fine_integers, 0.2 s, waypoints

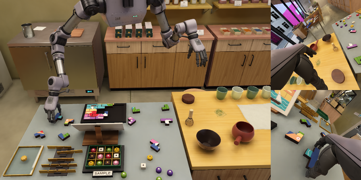R 247 -575 19, 0 0 -100, 84 -55 0, 81, tips 15 -2 125, 25 94 126, 5 94 126, -11 40 66, -27 38 59. L 419 321 311, 0 0 -100, -100 0 0, 96, tips 15 12 123, 26 -105 124, 5 -106 125, -16 -106 122, -40 -102 103. Base. Camera 1419 -512 953, -76 32 -57, 40 92 -1
24749,-57491,1944,-27634,-14896,-48,8072,1494,-151,12452,2480,9406,12581,500,9435,12557,-1133,4032,6602,-2705,3764,5944,41908,32069,31091,-22253,22158,71,9600,1503,1200,12308,2592,-10543,12443,500,-10620,12530,-1612,-10633,12168,-3973,-10203,10318,0,0,0

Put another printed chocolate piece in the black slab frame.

24729,-57490,1956,-27635,-14894,-43,7493,1494,199,12452,2480,9156,12581,500,9035,12557,-1154,4057,6536,-2707,3763,5952,41904,32077,31091,-22252,22158,73,9600,1500,1197,12309,2592,-10542,12444,500,-10619,12530,-1612,-10633,12168,-3972,-10202,10319,2,8,0
